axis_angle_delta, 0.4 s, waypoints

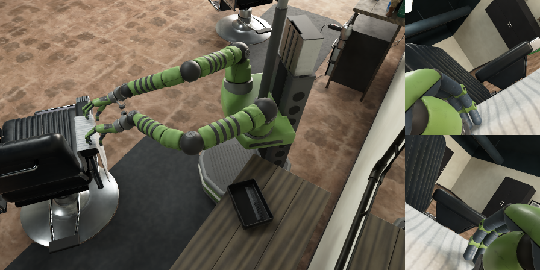R 897 -78 771, 53 6 -84, 84 10 54, 40, tips 15 13 146, 23 69 144, 6 69 144. L 876 106 771, 53 6 -84, -84 -10 -54, 40, tips 14 -14 146, 23 -68 144, 6 -69 144. Camera 567 1235 2048, -14 -64 -75, -98 19 2

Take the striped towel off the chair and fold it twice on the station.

right position: 1.2 0.1 -0.3; rotation: 0.48 0.88 0.00 0.5; gripper: 4.0; thumb: 0.0 0.0 0.0; middle: 0.0 0.0 0.1
left position: 1.2 0.1 -0.3; rotation: 0.03 0.99 -0.15 0.3; gripper: 3.9; thumb: 0.0 0.0 0.0; index: 0.0 0.0 0.0; middle: 0.0 0.1 0.0
